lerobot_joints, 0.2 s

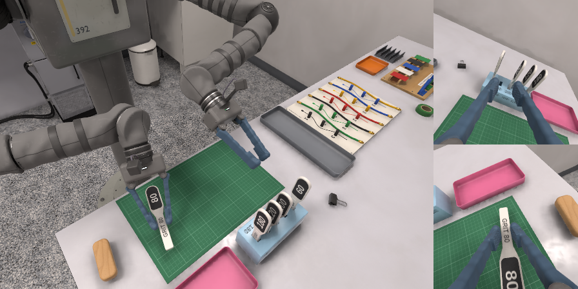R joints 60 33 -85 111 53 -110 -49, 590 -137 53, 68 -17 -71, -29 -96 -5, 19. L joints 75 33 -97 113 35 -99 -41, 657 112 174, 92 6 -39, 15 -97 20, 28. Camera 873 -235 650, -49 46 -74, 65 76 5
{"right_j1.pos": 60.0, "right_j2.pos": 32.8, "right_j3.pos": -84.9, "right_j4.pos": 111.4, "right_j5.pos": 53.2, "right_j6.pos": -109.8, "right_j7.pos": -48.6, "right_grip.pos": 15, "left_j1.pos": 75.5, "left_j2.pos": 33.5, "left_j3.pos": -96.7, "left_j4.pos": 113.2, "left_j5.pos": 35.4, "left_j6.pos": -99.4, "left_j7.pos": -40.7, "left_grip.pos": 22}

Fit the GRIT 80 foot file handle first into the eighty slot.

{"right_j1.pos": 63.8, "right_j2.pos": 26.9, "right_j3.pos": -78.9, "right_j4.pos": 97.9, "right_j5.pos": 62.4, "right_j6.pos": -102.5, "right_j7.pos": -53.4, "right_grip.pos": 0, "left_j1.pos": 65.3, "left_j2.pos": 28.3, "left_j3.pos": -92.6, "left_j4.pos": 115.9, "left_j5.pos": 30.2, "left_j6.pos": -117.6, "left_j7.pos": -24.1, "left_grip.pos": 22}
